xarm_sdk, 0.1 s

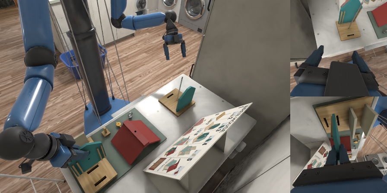R 579 -428 1041, 7 48 -87, -100 7 -5, 13. L 432 280 1021, 57 -30 -76, -47 -88 0, 94. Base. Camera 903 -462 1605, -47 49 -74, 71 71 2
right.set_servo_cartesian([578.8, -428.2, 1041.4, -177.0, 29.1, -92.3])
right.set_gripper_position(117)
left.set_servo_cartesian([431.7, 280.0, 1020.7, 179.9, -40.2, -27.8])
left.set_gripper_position(850)
base.move(0.0, 0.0, 0.0)

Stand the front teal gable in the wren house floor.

right.set_servo_cartesian([588.6, -390.4, 1078.1, -170.4, 27.3, -89.2])
right.set_gripper_position(0)
left.set_servo_cartesian([431.6, 280.8, 1020.5, 179.9, -40.2, -27.8])
base.move(0.1, 0.1, 0.0)
